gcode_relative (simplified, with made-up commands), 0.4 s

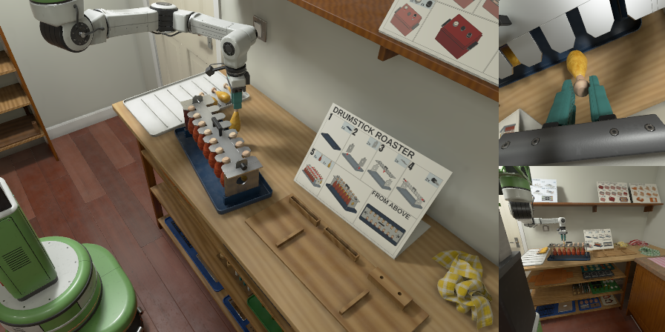R 756 -244 1083, 0 0 -100, 43 90 0, 23. Base. Camera 31 -1208 1905, 46 57 -68, 78 -63 0

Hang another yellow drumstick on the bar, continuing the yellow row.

G91 G1 X-22.3 Y-64.2 Z-9.8 A0.1 B-0.1 C10.2 S17.3
